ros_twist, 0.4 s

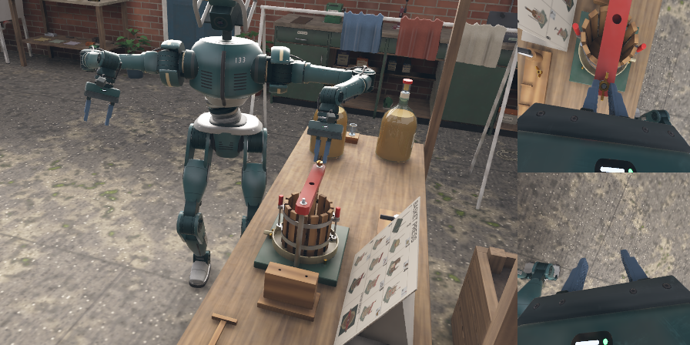R 363 -417 320, 35 -19 -92, 37 -87 32, 60. L 473 363 276, 40 -10 -91, -25 -97 0, 18. Base. Camera 1811 193 913, -89 -2 -46, -5 100 5

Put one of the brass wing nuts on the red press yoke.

right_twist: {linear: {x: 0.000, y: 0.000, z: 0.000}, angular: {x: 0.00, y: 0.00, z: 0.00}}
right_gripper: {position: 0.060}
left_twist: {linear: {x: 0.000, y: 0.000, z: -0.003}, angular: {x: 0.00, y: 0.00, z: 0.00}}
left_gripper: {position: 0.058}
cmd_vel: {linear: {x: 0.000, y: 0.000}, angular: {z: 0.000}}
